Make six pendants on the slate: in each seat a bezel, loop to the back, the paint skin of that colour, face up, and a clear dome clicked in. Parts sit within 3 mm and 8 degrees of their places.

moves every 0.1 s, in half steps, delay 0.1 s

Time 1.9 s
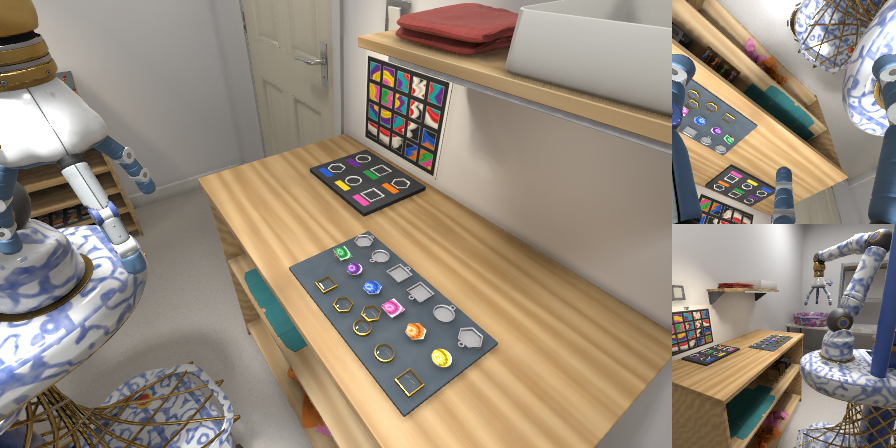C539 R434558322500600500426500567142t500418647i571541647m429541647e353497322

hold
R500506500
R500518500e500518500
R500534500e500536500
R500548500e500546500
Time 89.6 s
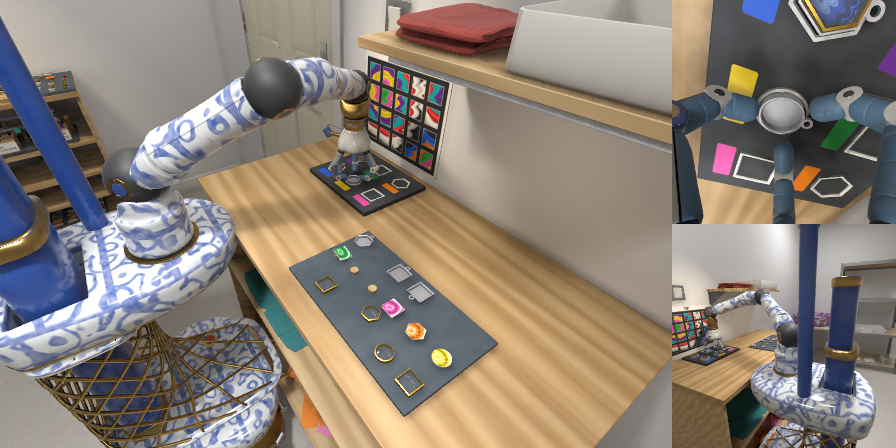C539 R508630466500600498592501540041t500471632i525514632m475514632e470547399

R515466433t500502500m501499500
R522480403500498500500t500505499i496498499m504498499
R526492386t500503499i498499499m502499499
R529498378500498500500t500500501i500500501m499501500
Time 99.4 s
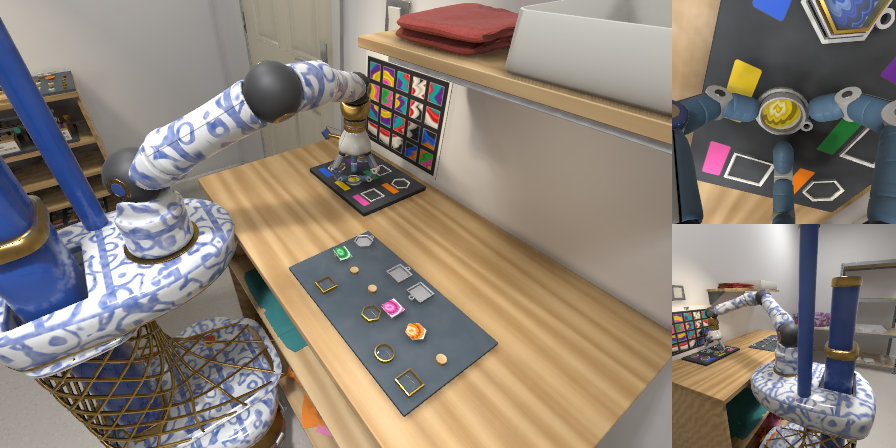C539 R508634466500600500588500548043t500470633i526515633m474514633e471549398

R501466492t500502500
R502462467498498499500
R503470437498496499500m501500500
R506480406500494500500
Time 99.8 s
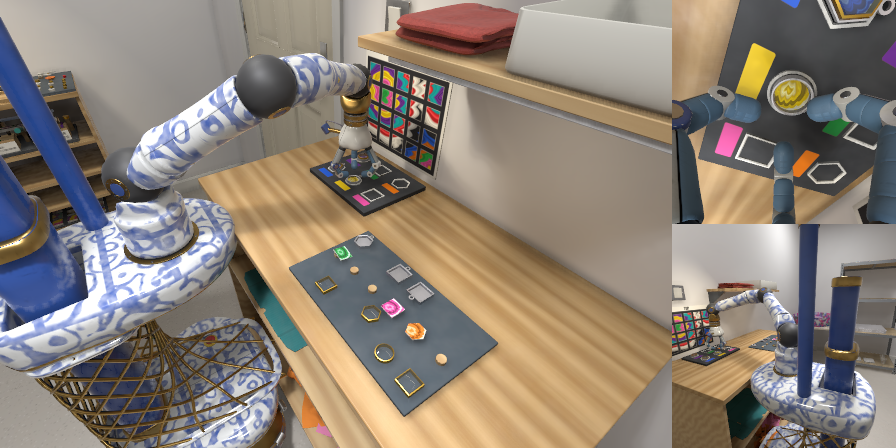C539 R509627460500600499587500549040t500472633i525514633m475514633e468545393

R507492387500492500500
R508498377500492500500
R507500374499490502500
R507498374499490502500
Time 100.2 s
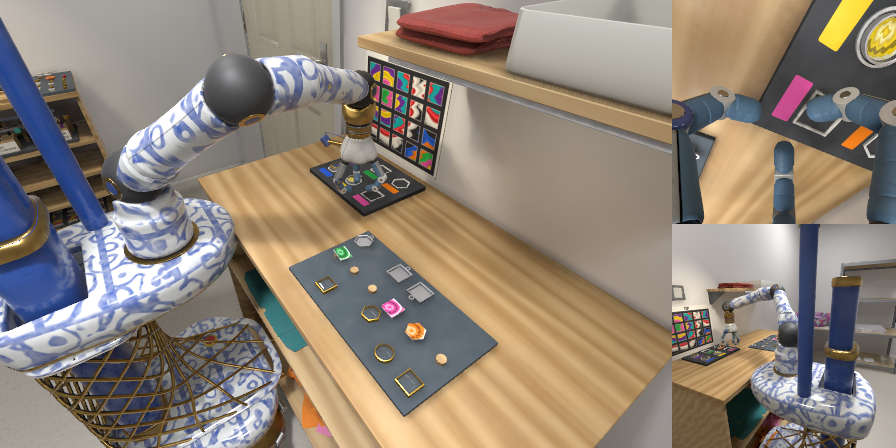C539 R510626438501600500584499554040t500472633i525514633m476514633e463542379

R507500376497492501500
R507500374498492499500
R509498375498490499500
R509498375499490502500
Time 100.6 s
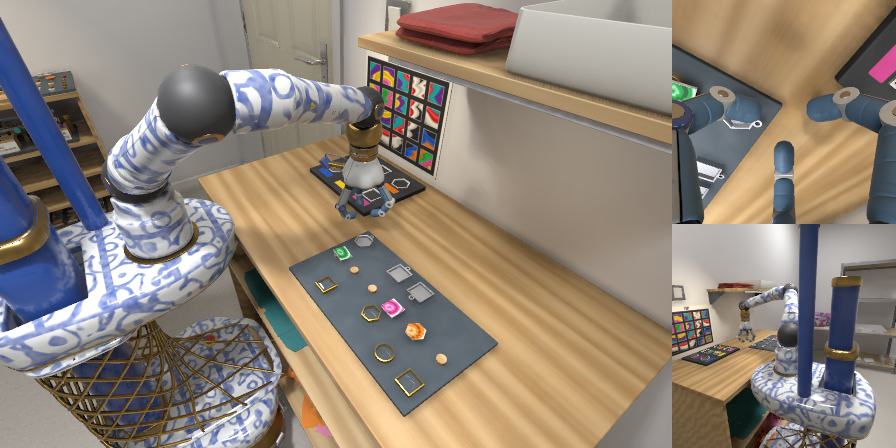C539 R511626412501600500580499559040t500472633i525514633m476514633e453541362

R507500374499492502500
R507500374498492499500
R507498376498492499500
R507498374497490501500
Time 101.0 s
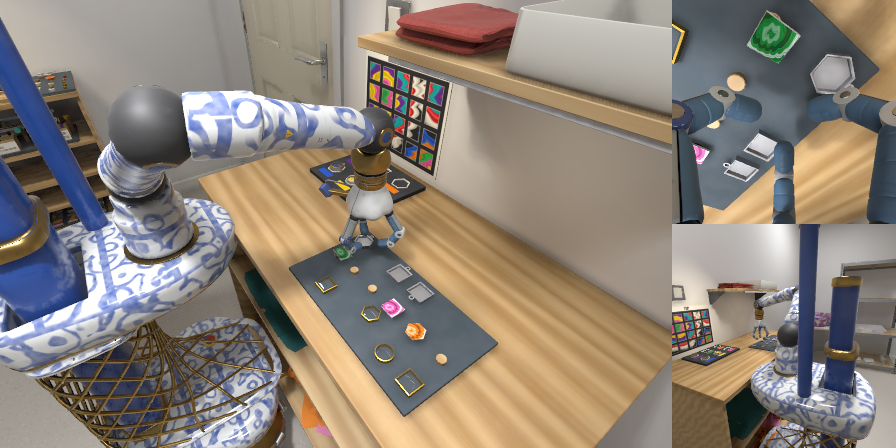C539 R512625382501600500576499565040t500472633i525514633m476514633e441544346

R508500377498490499500
R508500377498492499500
R507500376498492499500
R506500378497492501500
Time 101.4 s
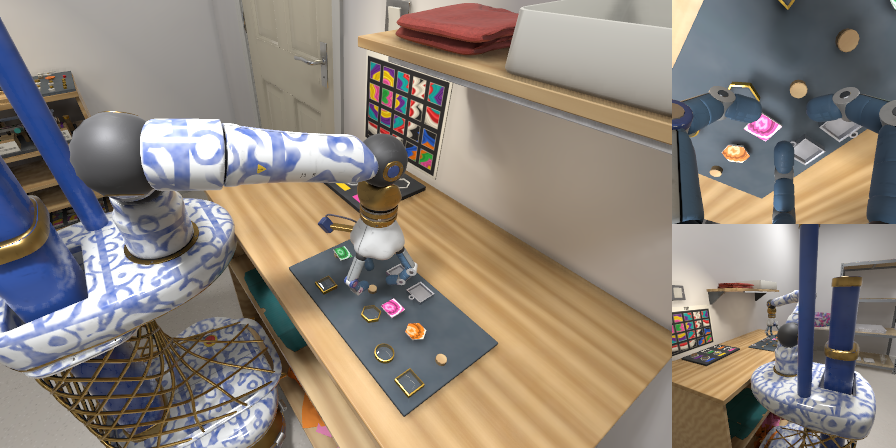C539 R513625356501600500571499570040t500472633i525514633m476514633e435548339

R506500383498492499500
R507500398498492499500
R505502419498494499500
R505514453
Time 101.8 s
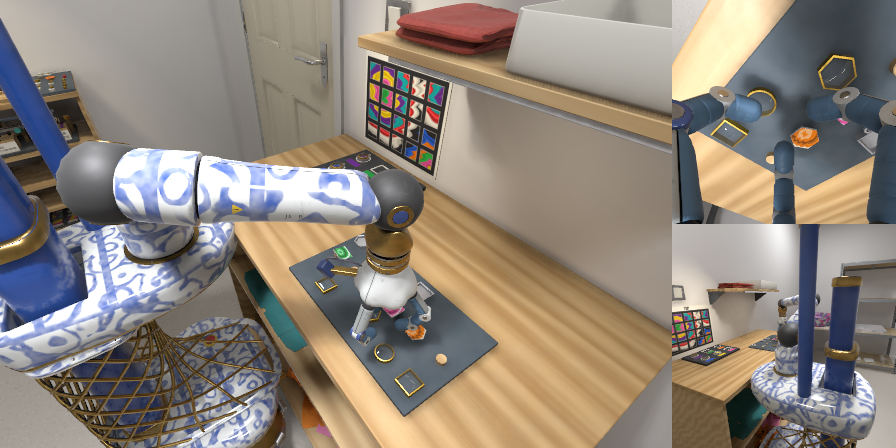C539 R514626334500600500567500574040t500472633i525514633m476514633e433554334

R502524477
R502518494
hold
hold
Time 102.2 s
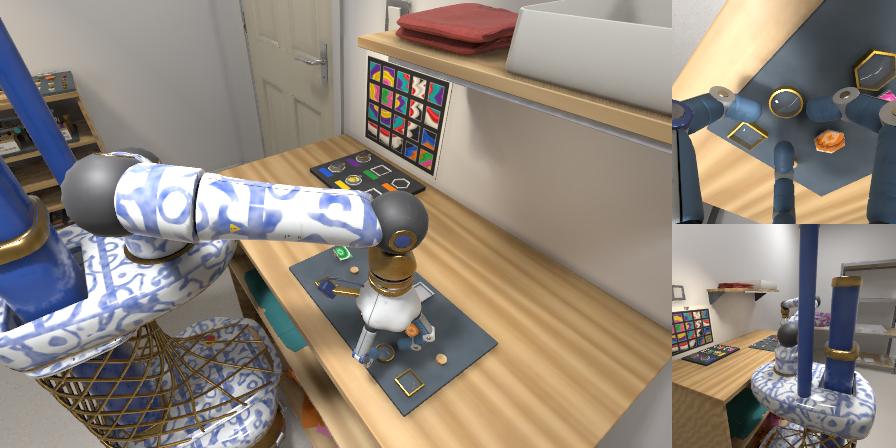C539 R515629331501600500567500574040t500472633i525514633m476514633e434556334

hold
R500520500501498503500
R501536503
R502534501
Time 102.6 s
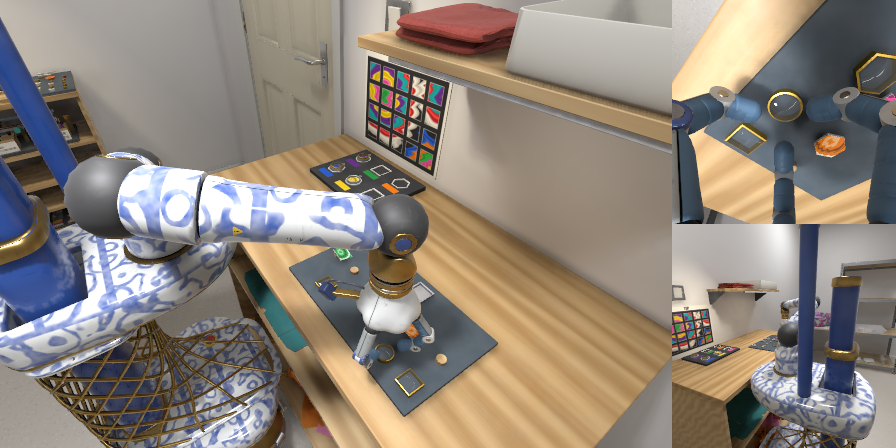C539 R515632331500600500566500575040t500472633i525514633m476514633e434556334

R500520500
R500512500
R500508500
R500504500
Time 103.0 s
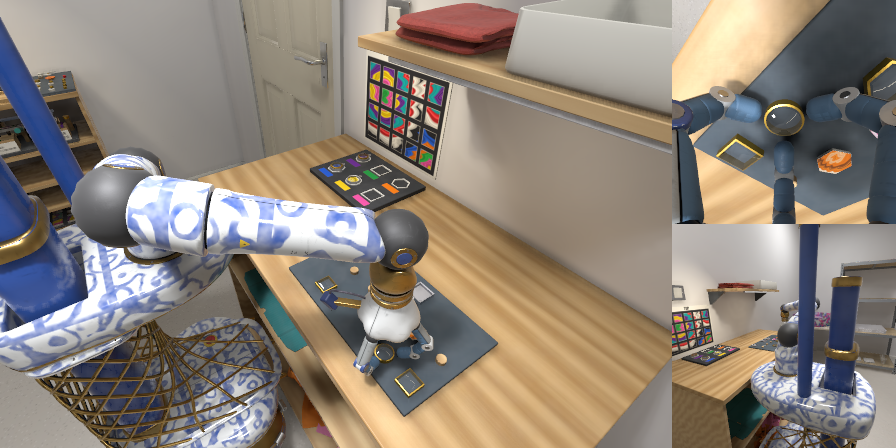C539 R515636331499600500566500575040t500472633i525514633m476514633e435559333

hold
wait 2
Rt500505500i494497500m505497500
Rt500510500i490495500m510494500
Rt500501499i497499498m503498498
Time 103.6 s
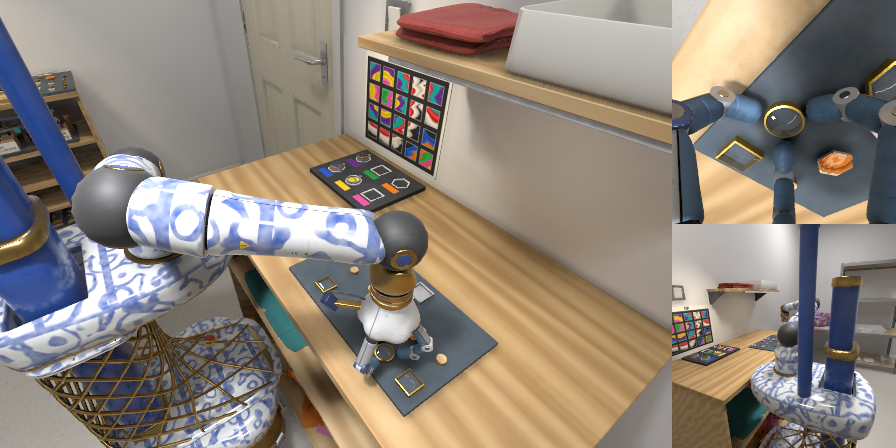C539 R515636331500600500566500575038t500473633i524513633m476514633e435559333

Rt500499500i498499499m501499500
Rt500499499i497498498m503499498
Rt500503499i494496498m506497498
Rt500504498i494496497
